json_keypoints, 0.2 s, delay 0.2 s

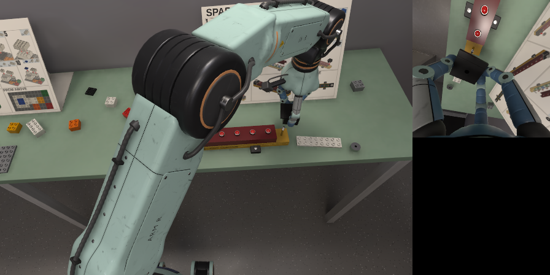R 427 -398 128, 1 1 -100, 98 -18 1, 29, tips 0 -56 147, 5 3 147, -5 3 147. Base. Camera -29 -196 722, 53 5 -85, -3 -100 -7
{"arm": {"points": [426.0, -398.5, 248.1, 402.5, -393.4, 128.0, 451.2, -402.1, 128.3], "thumb": [0.0, -56.2, 146.8], "index": [5.5, 2.6, 146.9], "middle": [-5.3, 2.6, 147.0]}, "base": [0.0, 0.0, 0.000]}

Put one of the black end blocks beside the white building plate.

{"arm": {"points": [430.8, -450.2, 244.7, 412.5, -431.6, 124.8, 449.1, -467.3, 124.6], "thumb": [0.0, -39.2, 145.8], "index": [-13.0, -7.9, 133.5], "middle": [13.9, -8.0, 133.6]}, "base": [0.0, 0.1, 0.000]}
